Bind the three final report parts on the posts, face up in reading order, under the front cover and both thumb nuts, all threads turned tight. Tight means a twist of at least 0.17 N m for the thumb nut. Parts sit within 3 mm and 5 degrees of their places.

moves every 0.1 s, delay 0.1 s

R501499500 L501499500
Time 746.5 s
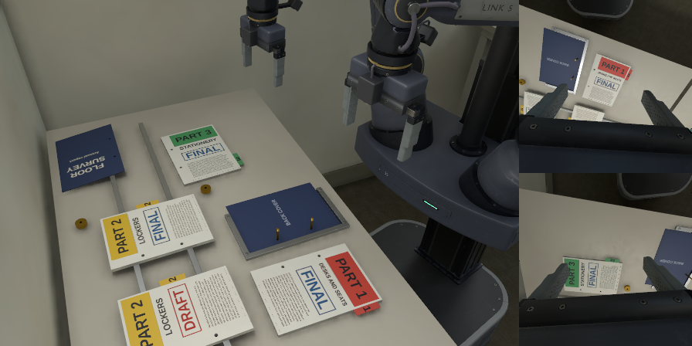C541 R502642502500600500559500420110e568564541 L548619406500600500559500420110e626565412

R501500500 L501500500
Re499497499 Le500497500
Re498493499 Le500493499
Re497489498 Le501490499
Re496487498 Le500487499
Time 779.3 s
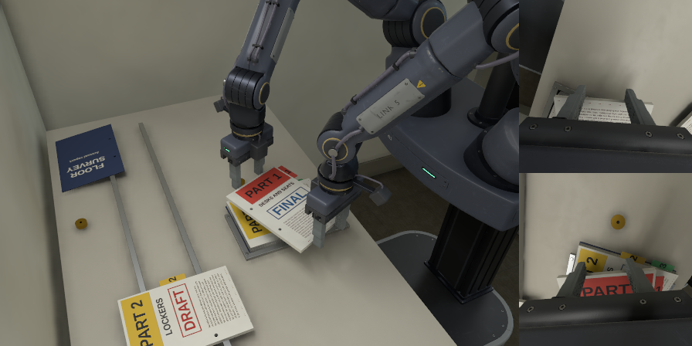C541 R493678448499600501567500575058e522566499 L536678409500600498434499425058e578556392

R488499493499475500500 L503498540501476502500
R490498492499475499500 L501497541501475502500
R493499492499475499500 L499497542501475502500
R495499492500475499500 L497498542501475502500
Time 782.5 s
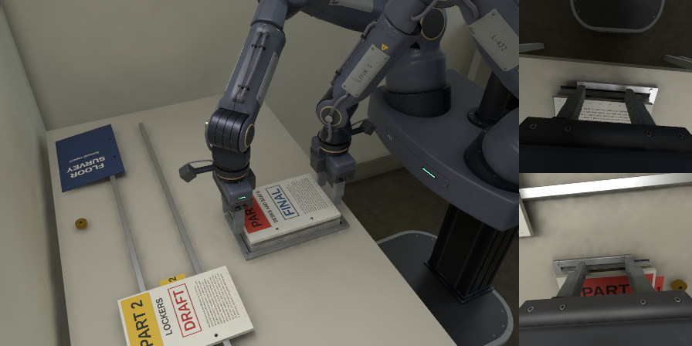C541 R487688426498600500461500592058e514587487 L540688448502600501539500408058e569559431

hold
hold
hold
R504501501 L497498499
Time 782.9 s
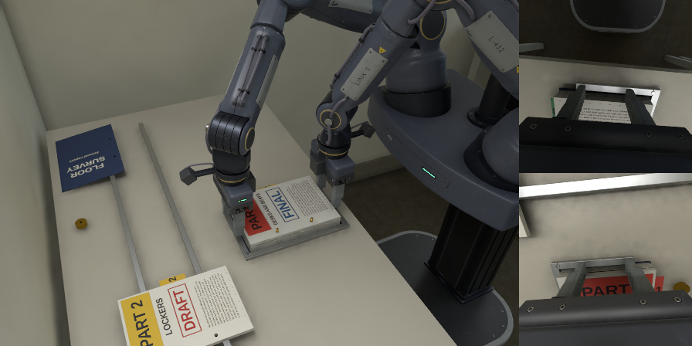C541 R487689426498600500461500592058e514588487 L540690448502600501539500408058e568560431

R502501500 L500498500
R500500499 L502498501
R497497498 L505497502
R495491497 L507492503
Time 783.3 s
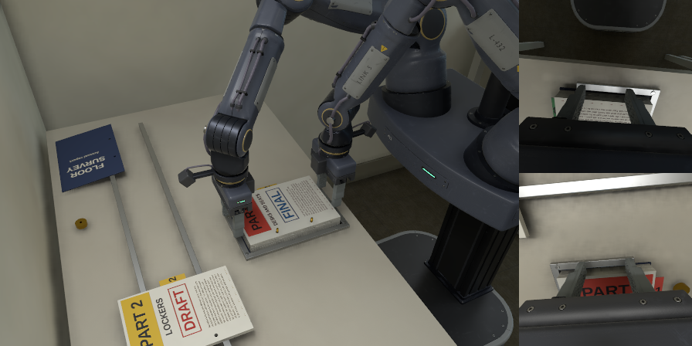C541 R487690426500600500461499592058e514589486 L540689448500600501539501408058e569559432

R495485498500501500489 L506486502500500501488
R495479506500504500500 L505480500500504501500
R494478517501510500500 L503479498501510500500
R489484538502521500500 L501485494502521500500
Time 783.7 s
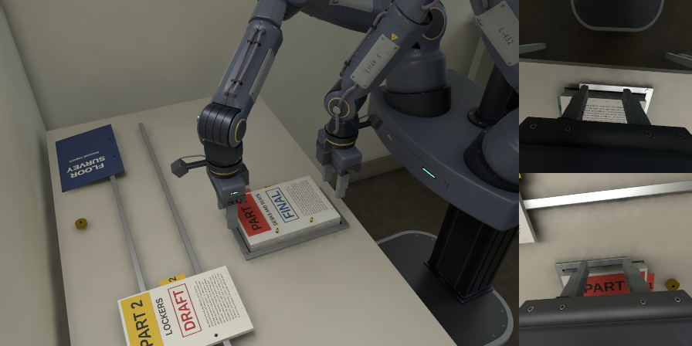C541 R484683427500600501464499593046e514587487 L542683448499600501535501406046e573555432

R484492557502531501500 L499493489502532500500
R486497568503537501500 L494497487502537500500
R491499571503539500500 L488499487503539500500
R499500568503538499500 L483499487503538500500
